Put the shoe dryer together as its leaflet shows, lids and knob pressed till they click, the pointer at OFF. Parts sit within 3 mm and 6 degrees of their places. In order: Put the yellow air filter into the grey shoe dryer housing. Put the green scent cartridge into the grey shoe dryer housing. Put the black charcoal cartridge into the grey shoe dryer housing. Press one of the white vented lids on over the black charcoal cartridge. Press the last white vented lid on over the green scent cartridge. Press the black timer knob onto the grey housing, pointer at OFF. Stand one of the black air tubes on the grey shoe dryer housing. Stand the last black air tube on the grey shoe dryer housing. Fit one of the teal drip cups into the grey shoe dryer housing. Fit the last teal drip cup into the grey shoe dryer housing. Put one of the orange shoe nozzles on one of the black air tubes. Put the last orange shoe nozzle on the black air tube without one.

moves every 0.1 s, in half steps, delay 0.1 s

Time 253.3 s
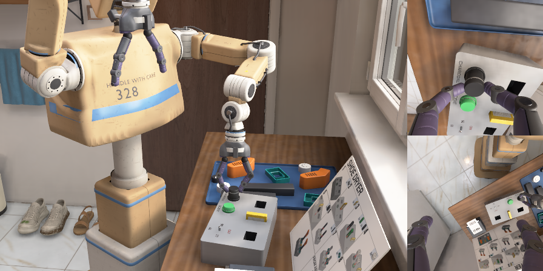C522 R464565510500600500565500576126t500426646i500574647e414508535 L524669561498598479600501496024t500520645i500478646e548581619

L498508501
L498508501
L498508501
L498508501
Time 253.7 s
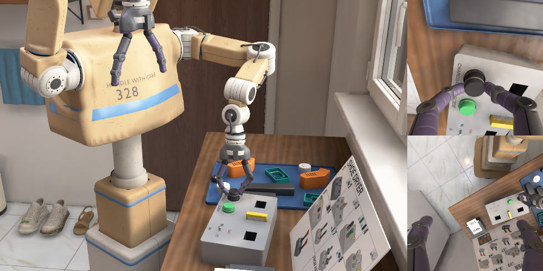C522 R464565510500600500565500576126t500426646i500574647e414508535 L524671561498598479600501496024t500520645i500478646e548582619

L498508501
L498508501
L498508501
L498496501
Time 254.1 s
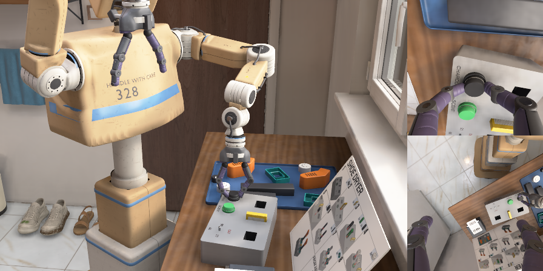C522 R464565510500600500565500576126t500426646i500574647e414508535 L524673561498598479600501496024t500520645i500479646e547583619

hold
hold
L498498501
hold
